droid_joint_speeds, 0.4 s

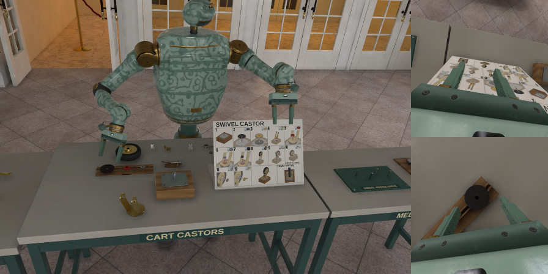R joints -22 46 8 124 49 -98 -89, 328 -463 65, 34 -33 -88, -66 -75 2, 86. L joints 61 40 -37 101 92 -118 -113, 569 260 300, 49 -10 -87, -19 -98 0, 60. Torso joints 421. Base. Camera 1600 -437 902, -82 28 -50, 29 95 6

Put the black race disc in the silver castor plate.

[0.09, -0.02, -0.05, -0.12, -0.03, 0.05, -0.06, 0.25, 0.00, 0.00, 0.00, 0.00, 0.00, 0.00, 0.00, 0.45, 0.000, 0.000, 0.000, 0.000]
